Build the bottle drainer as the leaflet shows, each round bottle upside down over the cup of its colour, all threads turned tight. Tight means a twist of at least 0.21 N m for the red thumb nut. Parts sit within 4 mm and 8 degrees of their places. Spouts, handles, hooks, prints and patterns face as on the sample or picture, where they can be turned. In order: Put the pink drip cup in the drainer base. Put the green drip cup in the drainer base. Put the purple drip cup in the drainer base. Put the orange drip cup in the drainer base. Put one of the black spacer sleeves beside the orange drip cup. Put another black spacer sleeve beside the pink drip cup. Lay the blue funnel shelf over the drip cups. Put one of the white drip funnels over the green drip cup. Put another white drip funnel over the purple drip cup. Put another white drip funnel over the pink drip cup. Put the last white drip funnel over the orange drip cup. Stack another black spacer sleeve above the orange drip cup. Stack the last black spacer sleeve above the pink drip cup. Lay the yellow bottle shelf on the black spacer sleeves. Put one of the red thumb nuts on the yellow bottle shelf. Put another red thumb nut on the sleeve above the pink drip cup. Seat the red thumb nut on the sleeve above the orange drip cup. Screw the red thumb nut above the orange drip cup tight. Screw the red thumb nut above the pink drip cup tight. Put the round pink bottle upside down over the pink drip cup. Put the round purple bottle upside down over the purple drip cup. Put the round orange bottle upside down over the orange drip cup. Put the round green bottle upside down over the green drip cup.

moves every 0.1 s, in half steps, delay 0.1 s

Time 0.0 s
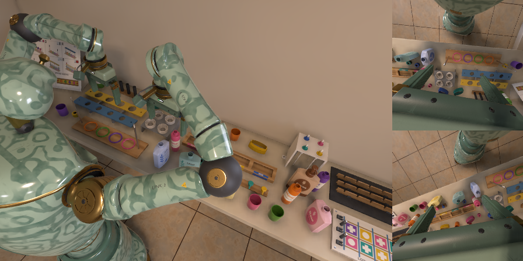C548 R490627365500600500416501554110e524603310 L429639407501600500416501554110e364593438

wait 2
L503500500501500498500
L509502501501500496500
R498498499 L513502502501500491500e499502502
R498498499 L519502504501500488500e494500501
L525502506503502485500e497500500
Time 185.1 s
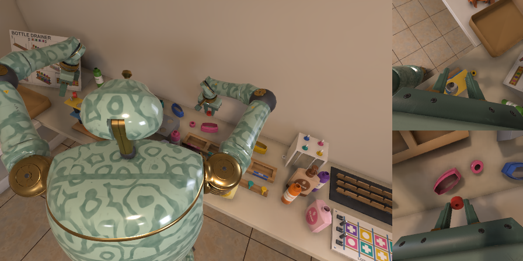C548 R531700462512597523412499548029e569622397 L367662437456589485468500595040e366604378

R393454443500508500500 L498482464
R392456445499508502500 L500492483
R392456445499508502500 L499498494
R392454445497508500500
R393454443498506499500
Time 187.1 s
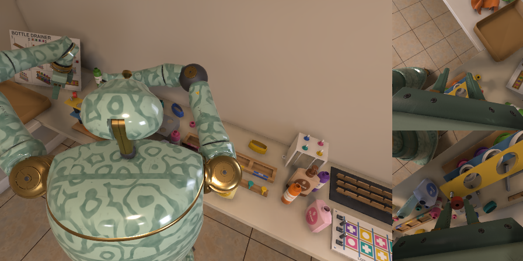C548 R447674416517597520424500565029e508605398 L367658428456589484467501594040e361600372

hold
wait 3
R501510498
R500520500
R500520500
R500516500
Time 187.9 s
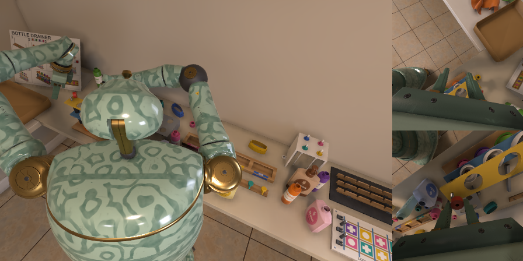C548 R447677416517596520424500565029e508606399 L367658428456589484467501594040e361600372

R500510497
hold
hold
hold
hold
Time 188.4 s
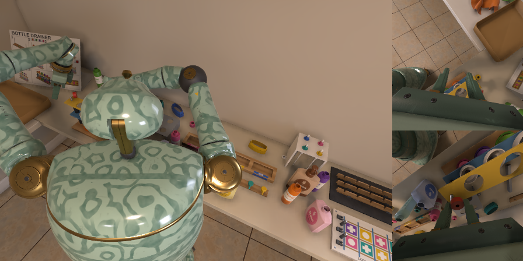C548 R447678416517596520425500566029e508607399 L367658428456588484467501594040e361600372

R501504498
R502504497
hold
R504504498
hold
R503504500
R502504501
R499504502
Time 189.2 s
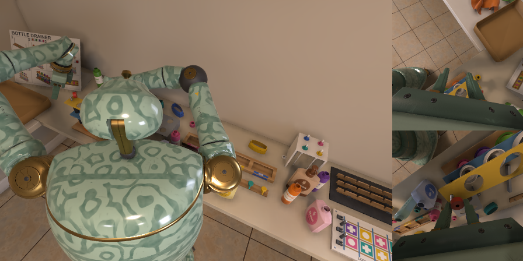C548 R447678416517597520424500565029e508607399 L367658428456589484467501594040e361600372

hold
R497504500
R497506498
hold
R498506496
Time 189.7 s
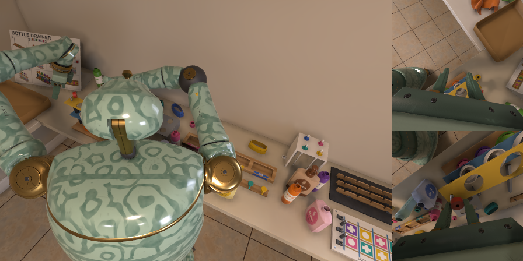C548 R447678416518596520425500566029e508607399 L367658428456588484467501595040e361600372

R499506494
hold
R502506494
R503506495
R502506497
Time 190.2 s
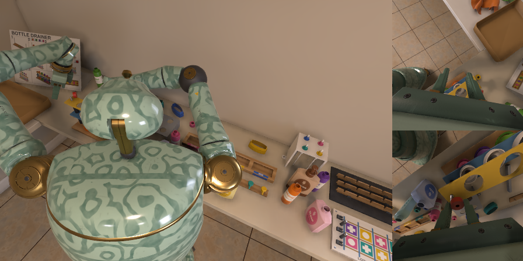C548 R447678416517596520424500565029e508606399 L367658428456589484467501594040e361600372

R501506498
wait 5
R501504498
R503504500
R502504501
hold
R499504502
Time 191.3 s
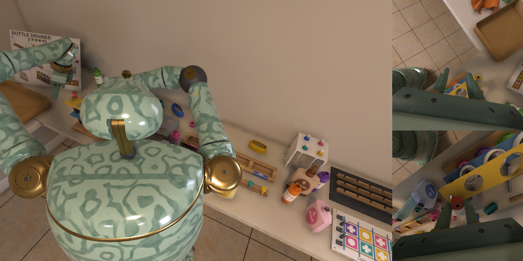C548 R447678416517597520424500566029e508607399 L367658428456589484467501594040e361600372

hold
R498504499
R497504498
hold
R498504496
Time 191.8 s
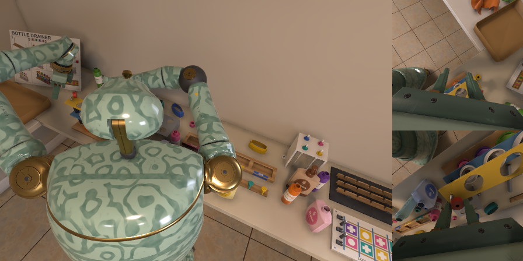C548 R447678416518596520425500566029e508607399 L367658428456588484467501595040e361600372

R499504494
R502506494
hold
R503506495
R504506498
hold
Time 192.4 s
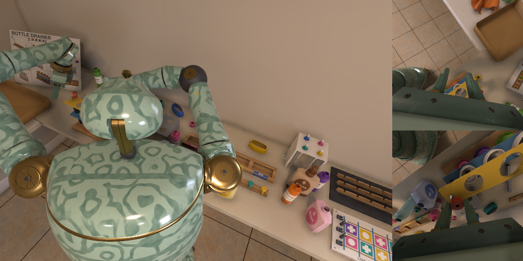C548 R447678416517596520424500565029e508606399 L367658428456589484467501594040e361600372

R504506501
R503506502
R500506503
R498504503
R496504502
R496504499
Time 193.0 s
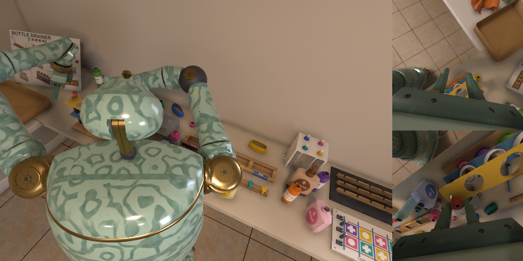C548 R448678416518597519425501566029e508607399 L367658428456589484467501594040e361600372

R495504497
R496504495
R497506493
R499506492
R501506491
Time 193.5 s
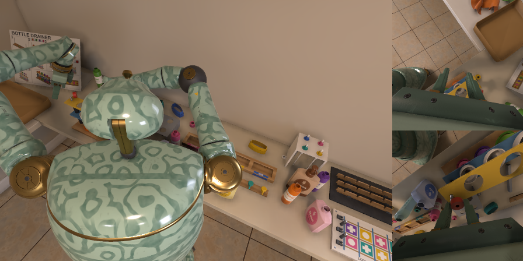C548 R447678416518596520425500566029e508607399 L367658428456588484467501594040e361600372

R505506493
R506506495
R505506496
R504506498
R501506498
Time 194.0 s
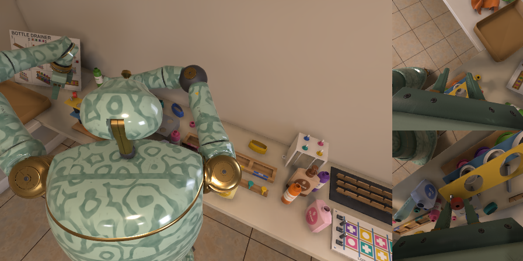C548 R447678416517596520424499565029e508606399 L366658428456589484467501594040e361600372

R500506497
hold
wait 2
R501498498
R501490498
R501480498
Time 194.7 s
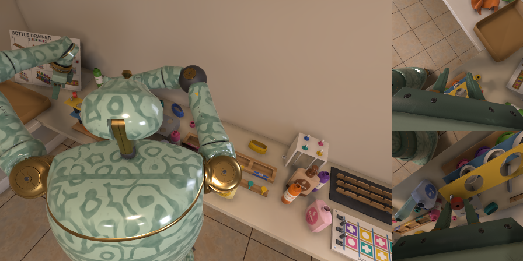C548 R447678416517596520424500565029e508607399 L367658428456589484467501594040e361600372

R500478497
hold
R500496500
hold
hold
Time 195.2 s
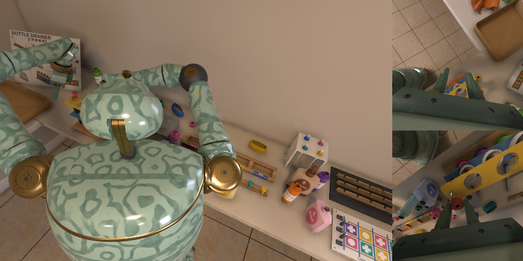C548 R447675416517597520424500565029e508605398 L367658428456589484467501594040e361600372

hold
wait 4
R501502498505500496500
R500504500511500491500
R498508499514500488500
R500512497513500489500
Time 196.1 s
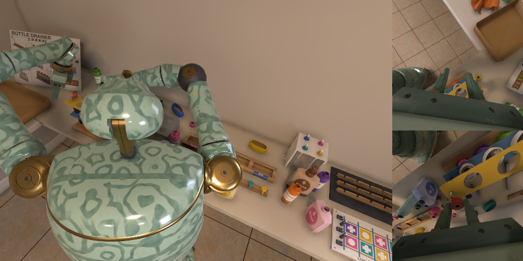C548 R448675416520595524424500565029e506604397 L367658428456588484467501594040e361600372

R500516497509500494500
R501518498504500498500
hold
R501508498
hold
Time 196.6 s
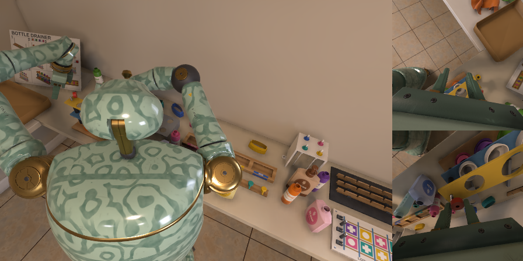C548 R447678416525592530424499565029e502604396 L367658428456589484467501594040e361600372

hold
R500506500
R502504501
hold
R502504504
R499504504
R496504502
R496504499
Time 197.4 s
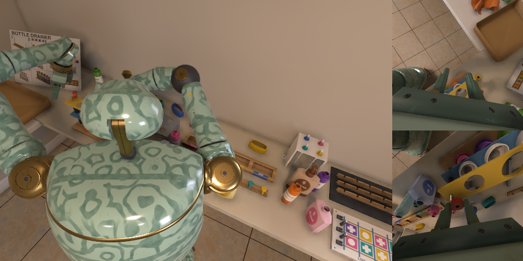C548 R447678416526592530425500566029e502604396 L367658428456589484467501594040e361600372

R497504498
R496504495
R497504493
R500504493
R503504495
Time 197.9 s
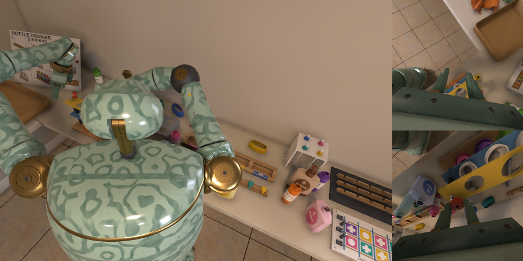C548 R447678416526592530424499565029e502604395 L367658428456589484467501594040e361600372

R507504497
R507506500
R508506503
R505506506
R503506507
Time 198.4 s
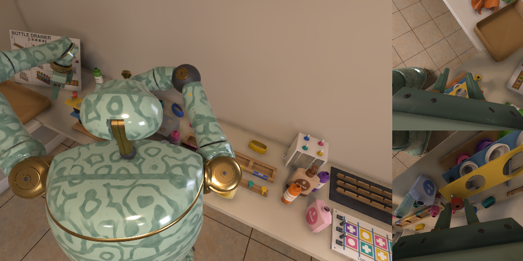C548 R448678416525592530424499565029e503604396 L367658428456589484467501594040e361600372

R498506506
R497504505
R495504504
R493504500
R493504495
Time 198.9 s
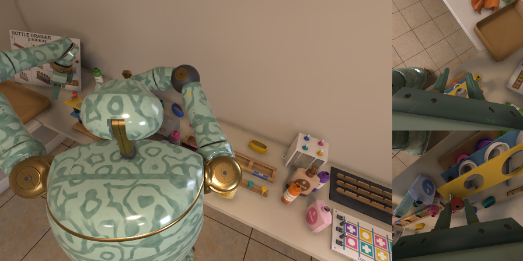C548 R447678417526592530425500566029e502604396 L367658428456588484467501595040e361600372

R493504493
R494506491
R496506488
R499506487
R503506492
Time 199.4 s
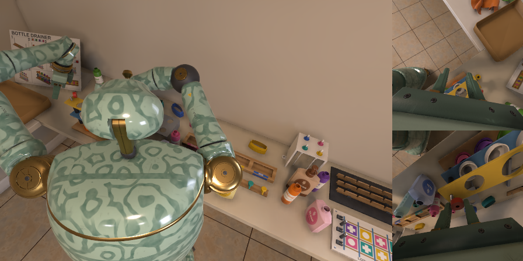C548 R447678416526592531424499565029e502604395 L367658428456588484467501594040e361600372

R507506497
R509506501
R509506504
R505506506
R501506508
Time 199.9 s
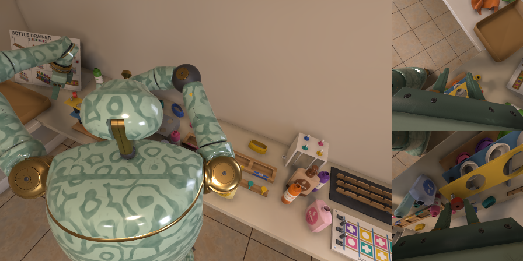C548 R448678416525592530424499565029e503604396 L367658428456589484467501594040e361600372

R498506503
R494506498
R495506497
R497508498
hold
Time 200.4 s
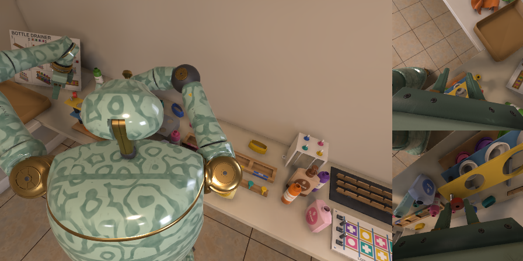C548 R448678416526592530425500566029e502604395 L367658428456588484467501595040e361600372

hold
R497504498
R497500498
R500498497
R501498498
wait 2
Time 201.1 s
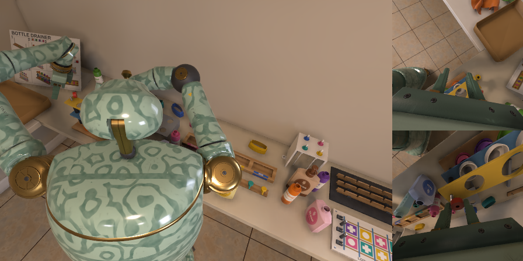C548 R447678416525592530424499565029e502604396 L367658428456589484467501594040e361600372

hold
hold
R502490497 L504504508500502500503
R502482494 L509510519499504502500
R505484489 L515518538499510504500
R507492483 L519526556500514507500
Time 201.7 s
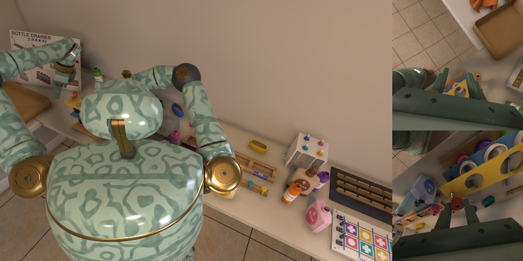C548 R448676415525592530424499566029e503603395 L368659431455588485469501595043e363601373

R506496487 L528536571499518509500
L532540582499522512500
L529536577500522510500
L524530566500518507500
L516520546501512506500
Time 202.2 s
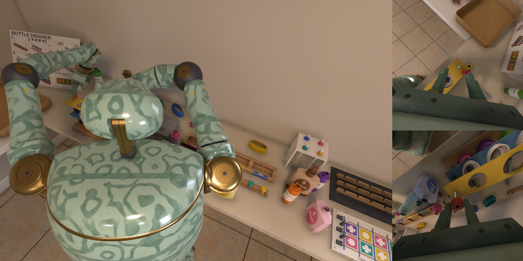C548 R449675413525592530424500566029e504601395 L375669451446584492486501599043e378608388

L510512527502508504500
L505506511
hold
L500498500500502500500
hold
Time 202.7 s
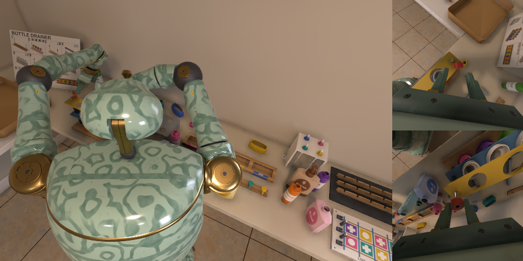C548 R449675413525592530424500565029e504601395 L377672456444583495491500600043e384613392

hold
hold
hold
L496504499500492500500
L493508500500484500500
L490512503502478501500
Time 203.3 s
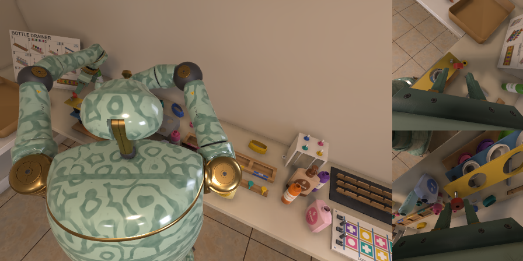C548 R449675413525592530424499566029e504601395 L376672456444583492487501599043e384613393

L488518504502474501500e523536519
L483524500500476500500e514540512
L479530495500484500500
L480528493
L485522494500498500500
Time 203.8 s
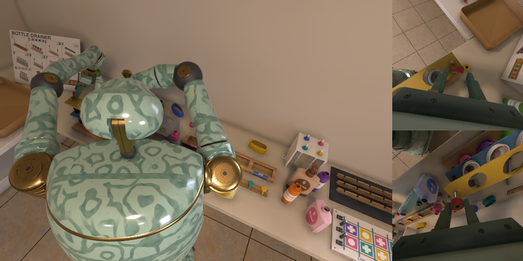C548 R449675413525592530424499566029e504601395 L372679457446583482469500595043e388622396

L492512497
hold
hold
L501498498500500500482
hold
